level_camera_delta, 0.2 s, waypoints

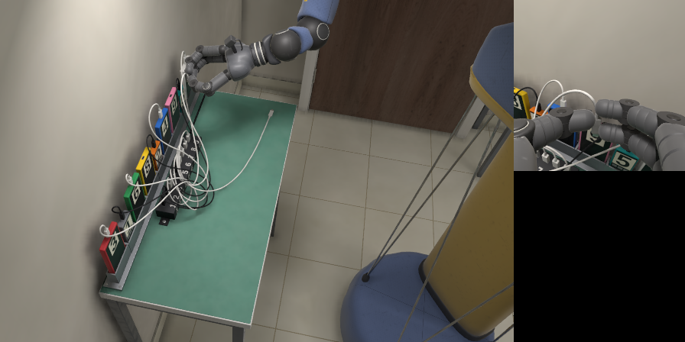R -142 853 959, -94 34 -10, -14 -10 99, 1, tips 0 -17 159, 15 4 159, -15 10 161. Base. Camera 1889, 3 79 61, 100 -4 0

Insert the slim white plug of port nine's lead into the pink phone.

R477512499493516510499t500506497i500497498m500493497 B500500500
